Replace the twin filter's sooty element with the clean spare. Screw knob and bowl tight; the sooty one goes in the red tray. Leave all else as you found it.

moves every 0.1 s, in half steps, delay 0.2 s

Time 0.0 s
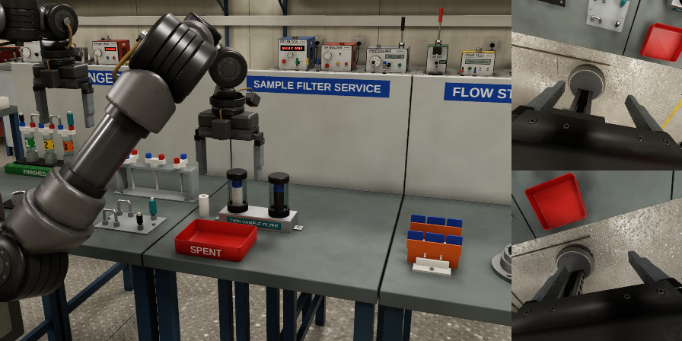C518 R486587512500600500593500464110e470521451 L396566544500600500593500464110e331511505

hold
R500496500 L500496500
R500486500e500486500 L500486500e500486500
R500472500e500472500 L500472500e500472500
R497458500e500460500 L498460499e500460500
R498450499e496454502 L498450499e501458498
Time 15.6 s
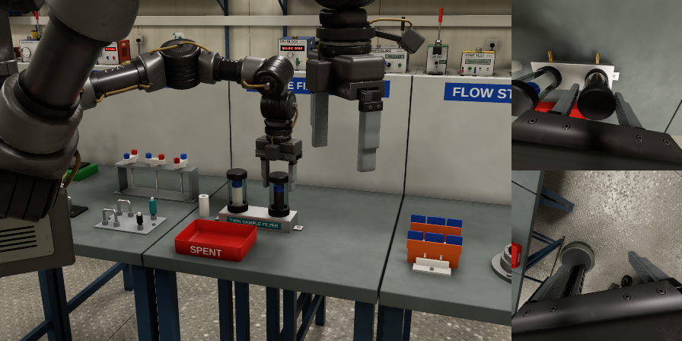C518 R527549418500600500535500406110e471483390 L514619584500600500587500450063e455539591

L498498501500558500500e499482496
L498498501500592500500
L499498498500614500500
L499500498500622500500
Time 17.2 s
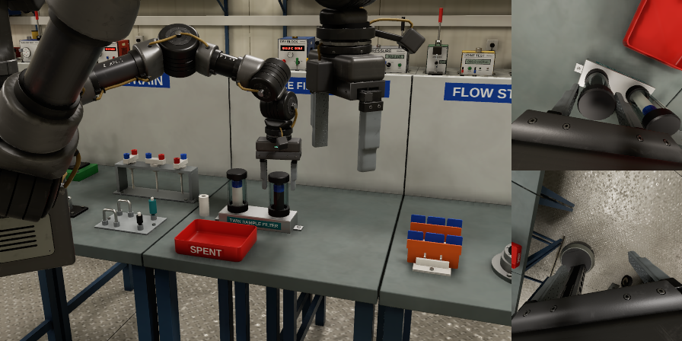C518 R527549418500600500535500406110e471483390 L514619584500600500404500529063e454531588

L500498500500628500500e498500501
L500500500500628500500
L500500500500626500500e498500501
L500498500500626500500e498502504
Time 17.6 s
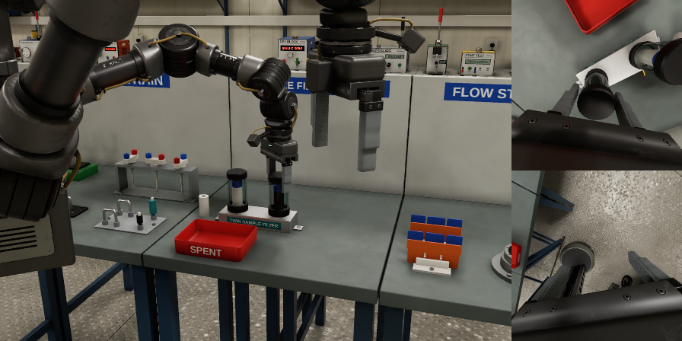C518 R527549419500600500535500406110e470483390 L514619584500600500463500593063e454531588

L500500500500626500500e498504504
L500500500500626500500e498500501
L500500500500626500500e498500501
L500500500500626500500e500500500
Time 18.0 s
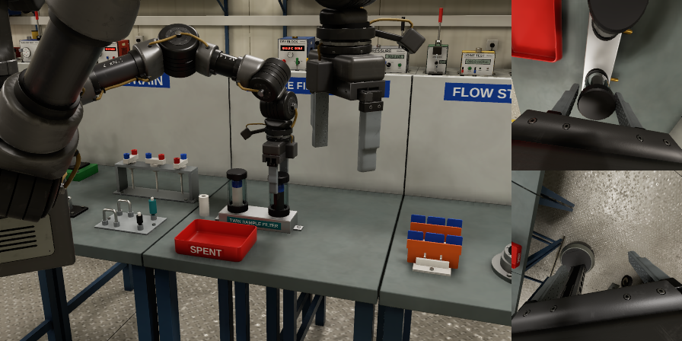C518 R527549418500600500535500406110e470483390 L514619584500600500549500587063e454531588

L498500501500626500500e500498500
L500500500498626501500
L500500500500626500500
L500500500500612500500
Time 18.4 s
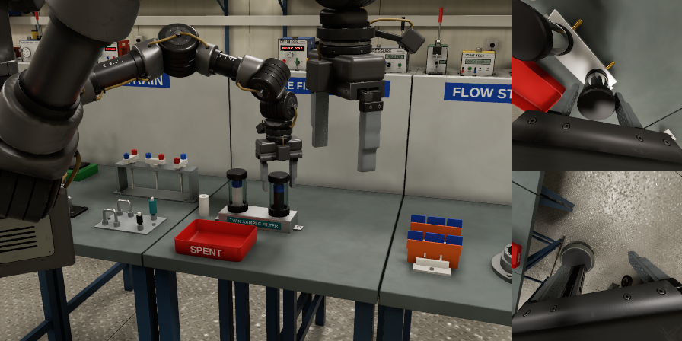C518 R527549418500600500535500406110e470483390 L514619584500600500599500516063e454531588

L500498500500588500500
L500498500500554500500
L498498501500526500500
hold
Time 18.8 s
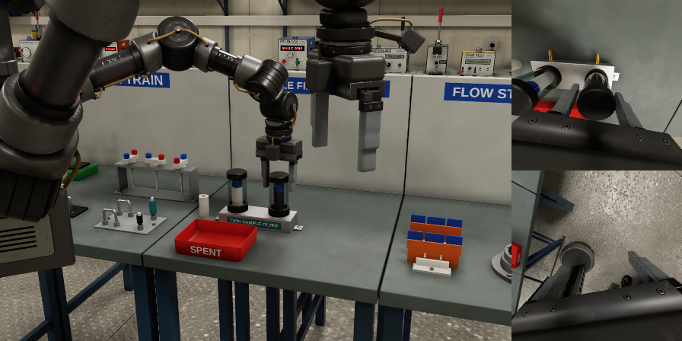C518 R527549418500600500535500406110e470483390 L514619584500600500585500447063e454527586

hold
hold
L500500500500498500478
hold
hold
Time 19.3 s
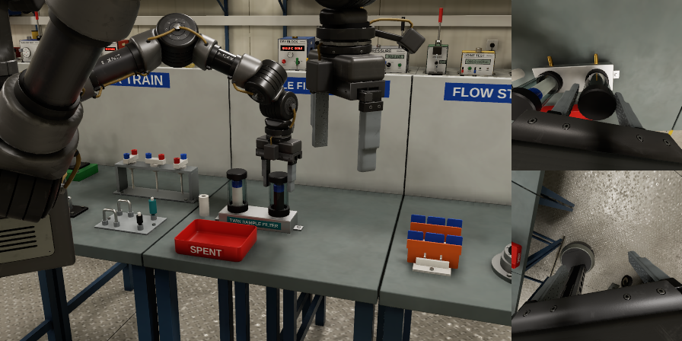C518 R527549418500600500535500406110e470483390 L514619584500600500581500442063e454525585

hold
hold
hold
L500500500500480500500
L499500498500442500500
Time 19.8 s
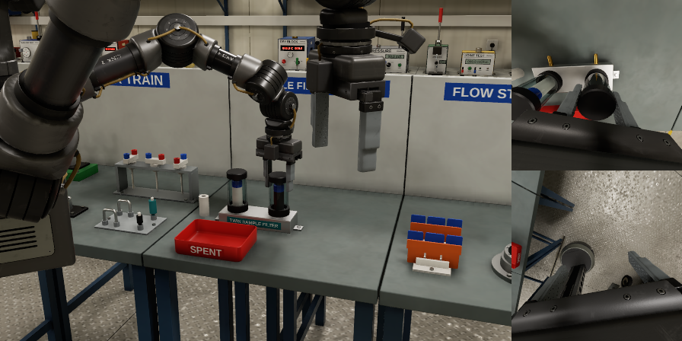C518 R527549418500600500535500406110e470483390 L514619584500600500582500442053e454525585

L499500498500408500500
L500500500500386500500
L500500500500378500500e501536519
L500500500500374500500
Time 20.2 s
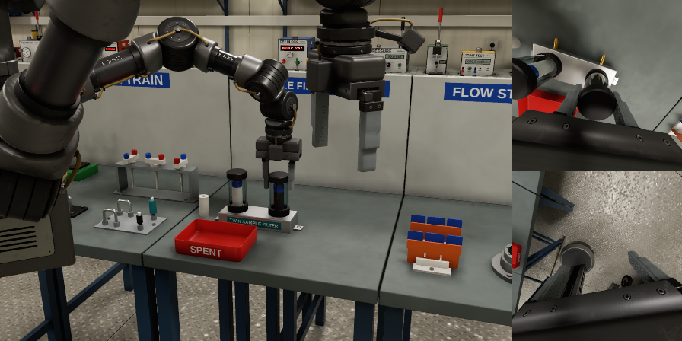C518 R527549419500600500535500406110e470483390 L514619584500600500599500485053e454527586

L500500500500372500500
L500500500499372498500e502518509
L500500500499374498500
L502500499500374500500e498502501
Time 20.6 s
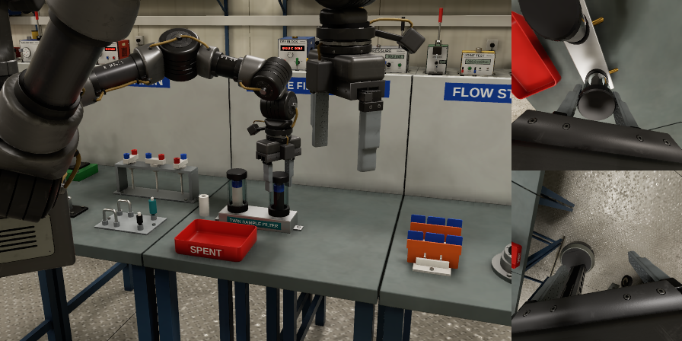C518 R527549419500600500535500406110e470483390 L514619584500600500574500567053e454534589

L502500499500374500500e499496498
L502500499500374500500e498500501
L500500500500374500500e500502503
L500500500500372500500e500502503
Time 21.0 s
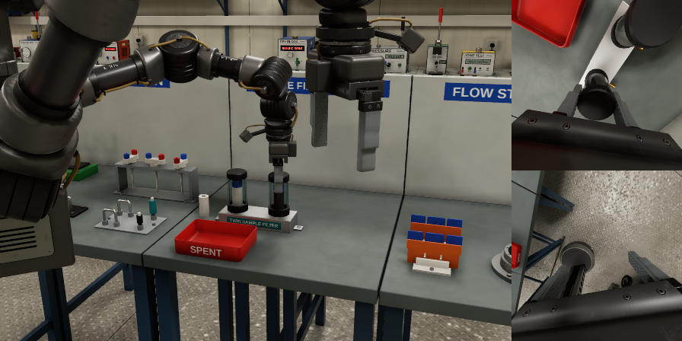C518 R527549418500600500535500406110e470483390 L514619584500600500495500600053e454535589

L500500500500374500500e500498500
L501500502500374500500e500496497
L501500502500372500500e500496497
L501500502500372500500
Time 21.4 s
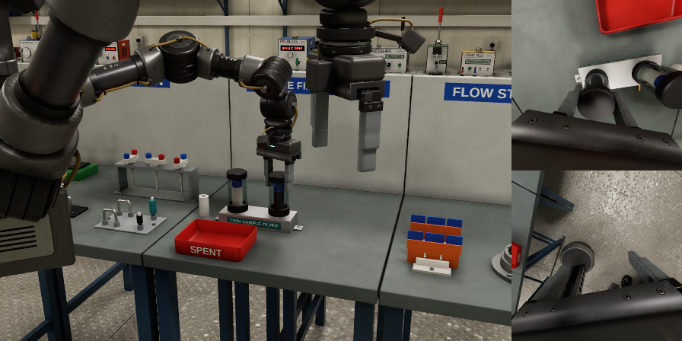C518 R527549418500600500535500406110e470483390 L514619584500600500419500558053e454535590

L500500500500372500500e501504502
L500500500500374500500e500494497
L500500500500372500500e500494497
L498500501500372500500e502500499
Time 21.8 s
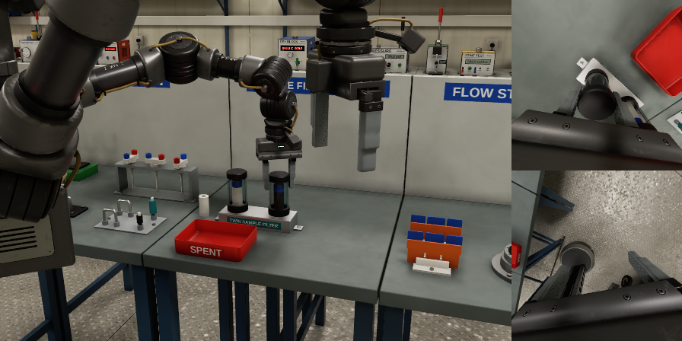C518 R527549418500600500535500406110e470483390 L514619584500600500404500473053e454535590

L498500501500374500500e502498499
L498500501500374500500e502500499
L498500501500374500500e503502498
L498500501500374500500e503502498
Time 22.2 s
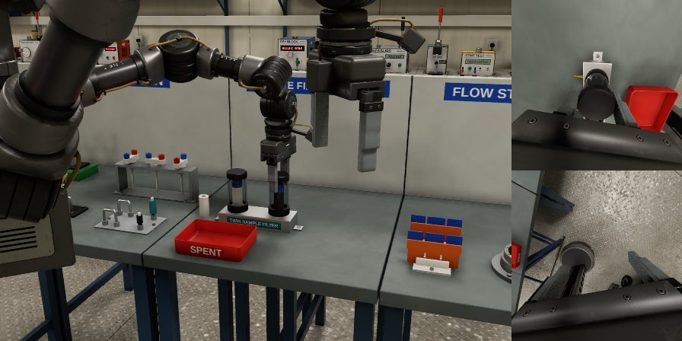C518 R527549418500600500535500406110e470483390 L514619584500600500461500408053e454535590

L498500501500372500500e503502498
L500498500500372500500
L499498498500388500500e503510500
L499494498500412500500e502516503
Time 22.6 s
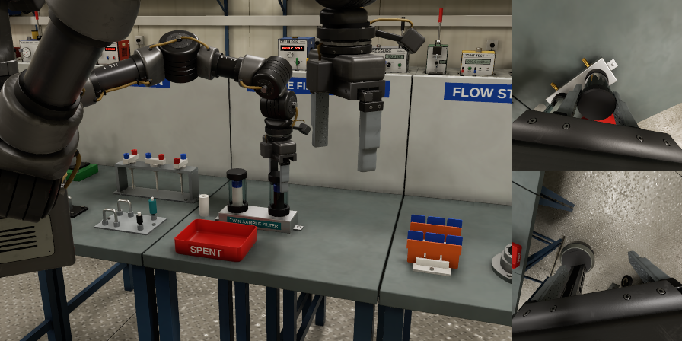C518 R527549418500600500535500406110e470483390 L514619584500600500547500412053e454535590

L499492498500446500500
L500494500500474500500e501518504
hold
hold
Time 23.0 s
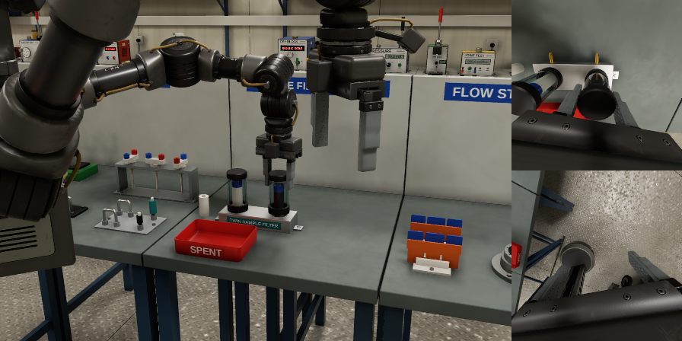C518 R527549419500600500535500406110e471483390 L514618584500600500586500449053e455538590

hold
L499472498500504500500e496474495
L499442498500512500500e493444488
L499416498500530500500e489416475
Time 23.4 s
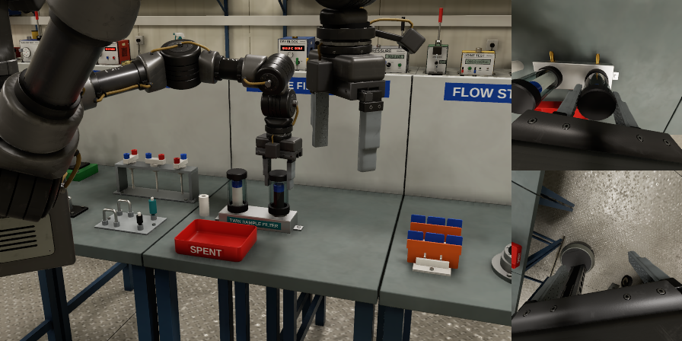C518 R527549419500600500535500406110e471483390 L514618584500600500587500450053e455539591

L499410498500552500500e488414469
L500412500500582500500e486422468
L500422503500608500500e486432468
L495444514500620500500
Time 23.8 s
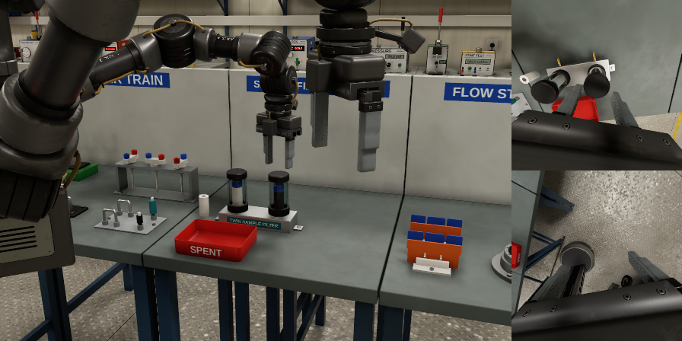C518 R527549418500600500535500406110e471483390 L514601584500600500570500428050e453525587

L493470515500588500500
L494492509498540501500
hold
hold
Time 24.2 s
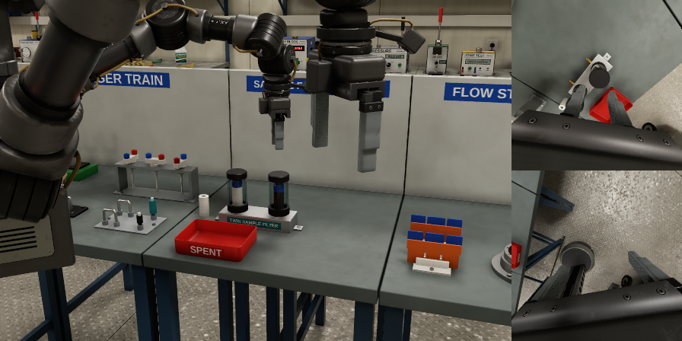C518 R527549418500600500535500406110e470483390 L513591585500600500510500400041e450514583

hold
L499522498500500500533 B500500500
L499548498
L500572497
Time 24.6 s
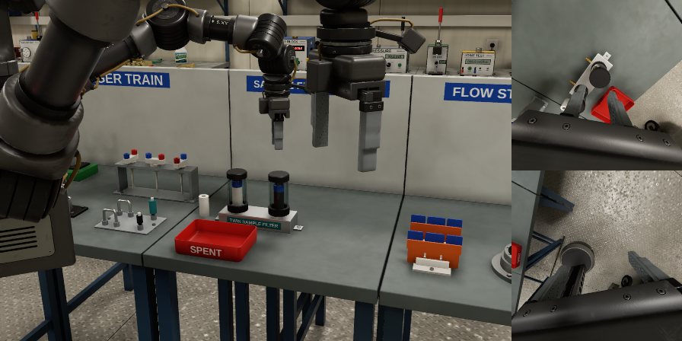C518 R527549418500600500535500406110e470483390 L513592586500600500508500400041e450514583

L503580498
L502582496
L502574493
L502558493
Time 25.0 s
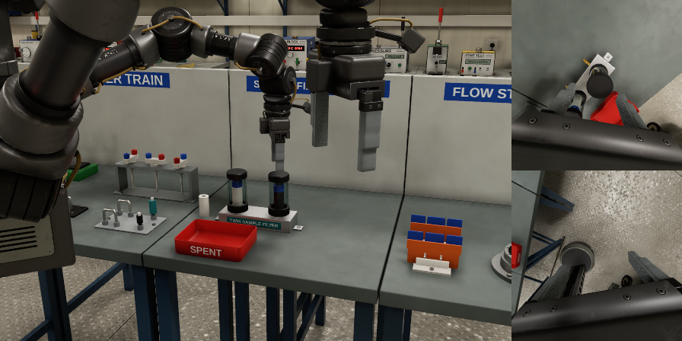C518 R527549419500600500535500406110e471483390 L513606585500600499508499400074e451521586

L501540494
L502526496
L500514497500500500467
L502506499
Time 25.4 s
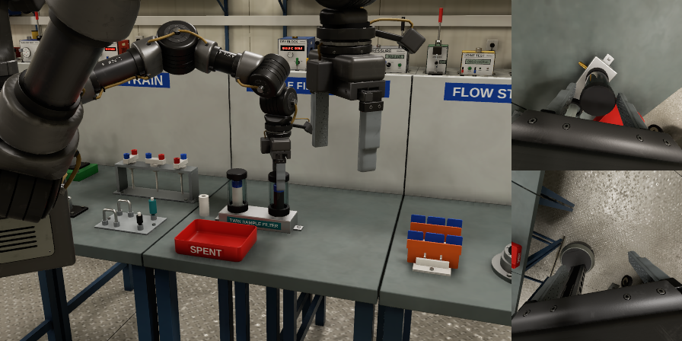C518 R527549418500600500535500406110e470483390 L514617584500600499508499400074e454529588

hold
hold
hold
hold
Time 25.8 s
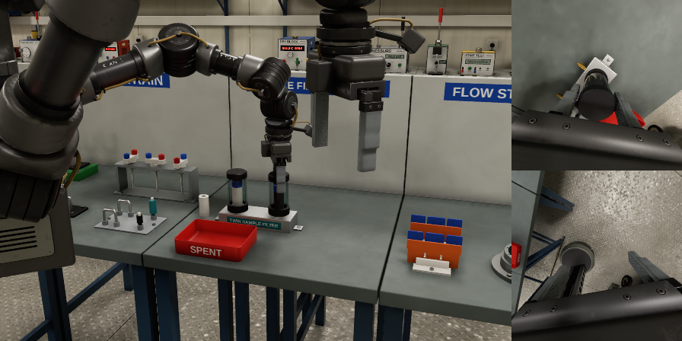C518 R527549418500600500535500406110e470483390 L514619584500600499508499400060e454531588

L499498498500496500500
L499498498500472500500
L499498498500444500500
L497498500500430500500
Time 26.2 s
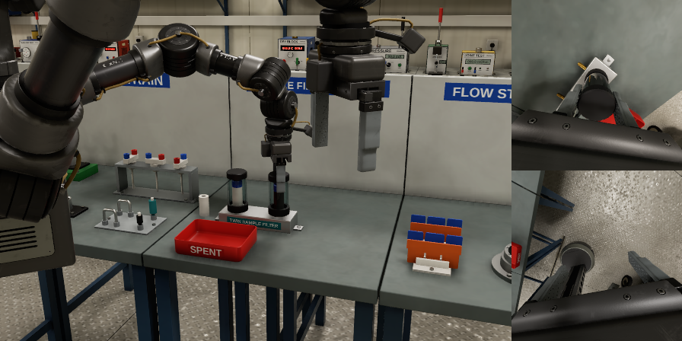C518 R527549419500600500535500406110e470483390 L514619584500600500511500401053e454531588

L497496500498428501500
L499494498498444501500
L499492498499456498500
L499492498499474498500
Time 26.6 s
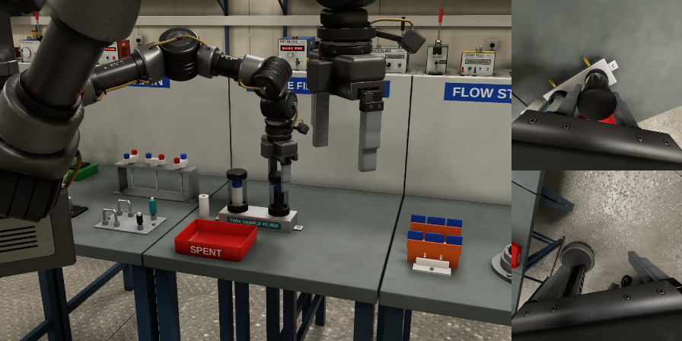C518 R527549419500600500535500406110e470483390 L514619584500600500549500413054e454533589

L499492498
hold
hold
hold
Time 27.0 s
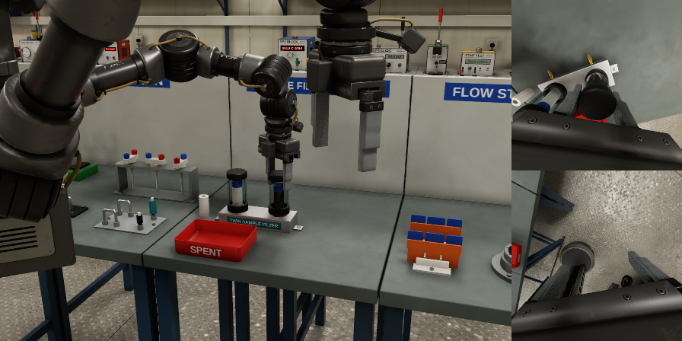C518 R527549419500600500535500406110e470483390 L514618584500600499561499421053e454534590

L500474500
L500444500500506500500
L500416500500528500500
L499408498500556500500e490430470
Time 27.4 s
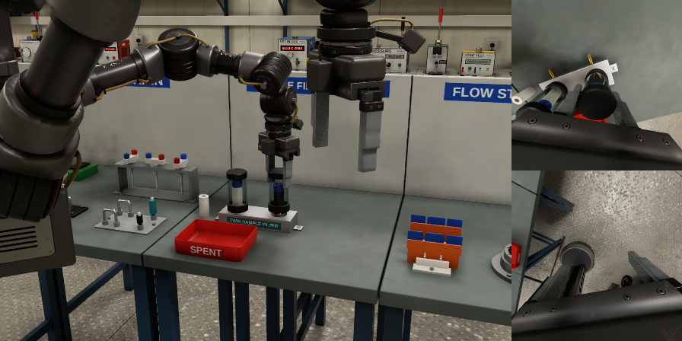C518 R527549419500600500535500406110e470483390 L514615584501600499561499421053e454533590

L499412498500586500500e488426464
L498422501502610499500e487430465
L494442512502622499500e485444476
L487464527500624500500e484462495
